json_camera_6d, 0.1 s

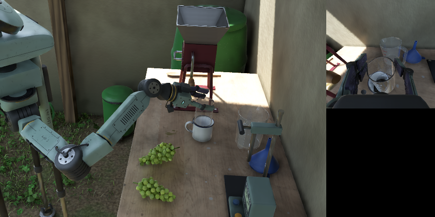R 167 -31 1380, 87 17 46, 24 68 -69, 71. Camera 927, 3 -83 -55
{"arm": {"position": [0.167, -0.031, 1.380], "rotation": [0.429, -0.712, -0.556, 0.236, 0.682, -0.692], "gripper": 0.071}}

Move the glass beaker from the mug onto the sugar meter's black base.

{"arm": {"position": [0.157, -0.002, 1.337], "rotation": [0.419, -0.689, -0.591, 0.130, 0.690, -0.712], "gripper": 0.062}}
